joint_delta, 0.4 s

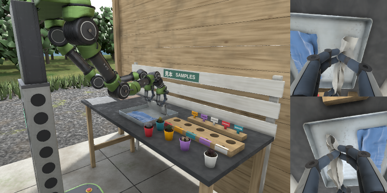R joints -15 29 73 -12 -63 -162, 697 -79 899, 1 0 -100, -100 3 -1, 0, tips 0 -6 142, 12 6 144, -12 7 144. L joints -14 30 71 -9 -62 -166, 705 81 899, 1 0 -100, 100 -3 1, 0, tips 0 6 142, 12 -5 144, -12 -5 144. Torso joints 654. Base. Camera -211 -1118 1320, 57 78 -25, 81 -59 -1

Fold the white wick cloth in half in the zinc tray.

R500508562513424475500t500521487i500483491m500482491 L496496580498417497500t500479487i500516492m500517491 B500500500
